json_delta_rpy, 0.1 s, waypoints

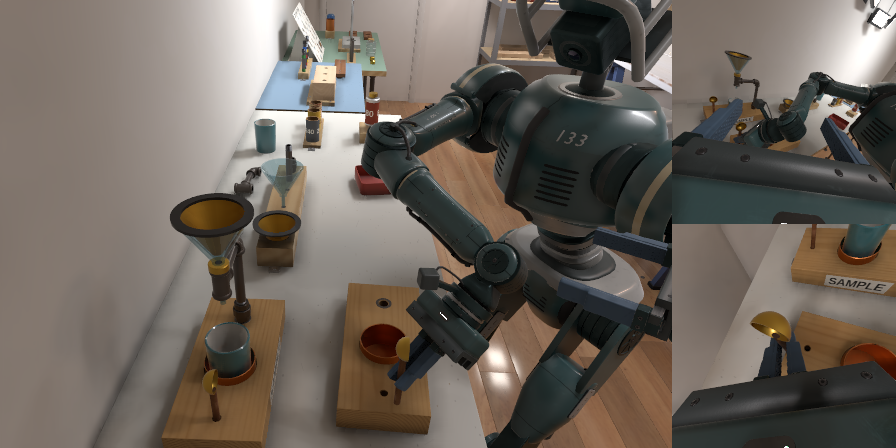R 483 172 113, 72 1 -70, 1 -100 0, 9. L 331 284 344, 40 -92 -7, -92 -40 6, 110. Base. Camera 796 559 669, -39 -75 -53, -90 44 3

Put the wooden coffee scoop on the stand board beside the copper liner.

{"right": {"position": {"x": -0.3, "y": -32.2, "z": -4.6}, "grip": 0.00}, "left": {"position": {"x": 0.1, "y": -0.7, "z": 0.2}}, "base": {"forward": -0.2, "left": 0.1, "turn_left": 0.0}}
